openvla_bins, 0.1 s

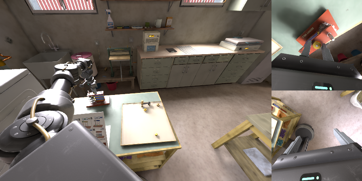R 613 273 208, 0 75 66, 82 38 -43, 110. L -390 14 888, 0 75 67, -74 -45 50, 36. Base. Head 35 41. Camera 1545, 0 -75 -66

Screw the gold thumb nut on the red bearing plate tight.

128 128 128 128 128 128 255 128 128 128 128 97 100 83 128 128 128 128 128
